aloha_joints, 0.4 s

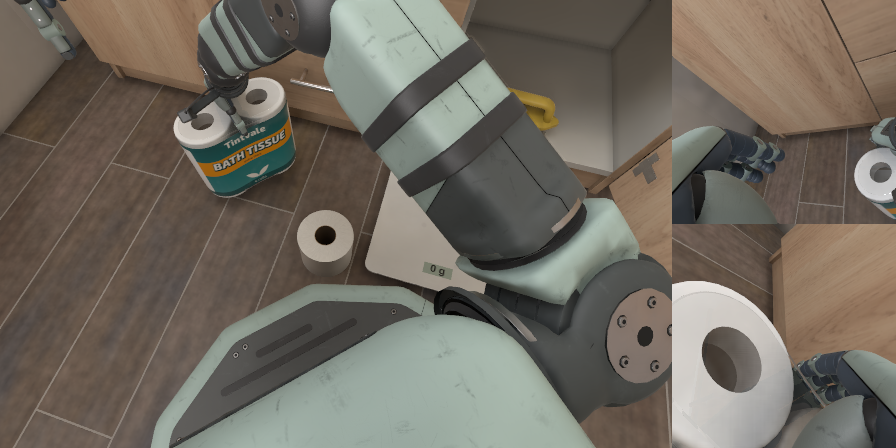R joints 121 -13 10 78 11 -9 4, 624 -83 220, -8 -7 -99, 99 9 -8, 81, tips 13 -13 102, 18 92 102, 3 91 104, -10 91 101. L joints 156 11 46 91 43 -33 -3, 524 52 523, -8 -16 -98, -100 3 8, 81, tips 13 10 103, 18 -89 104, 3 -89 105, -11 -90 102. Torso joints 53. Camera 107 -28 764, 37 -20 -91, -47 -88 0
[2.717, 0.199, 0.805, 1.582, 0.757, -0.575, -0.058, 1.00, 0.013, 0.010, 0.103, 0.018, -0.089, 0.104, 0.003, -0.089, 0.105, -0.011, -0.090, 0.102, 2.104, -0.222, 0.169, 1.366, 0.186, -0.165, 0.071, 1.00, 0.013, -0.013, 0.102, 0.018, 0.092, 0.102, 0.003, 0.091, 0.104, -0.010, 0.091, 0.101, 0.053]

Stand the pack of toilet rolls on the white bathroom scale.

[2.716, 0.199, 0.806, 1.583, 0.756, -0.574, -0.057, 1.00, 0.013, 0.010, 0.103, 0.018, -0.089, 0.104, 0.003, -0.089, 0.105, -0.011, -0.090, 0.102, 2.252, -0.166, 0.190, 1.679, 0.321, -0.053, 0.295, 0.96, 0.012, 0.004, 0.105, 0.017, 0.085, 0.104, 0.004, 0.083, 0.106, -0.010, 0.087, 0.102, 0.053]
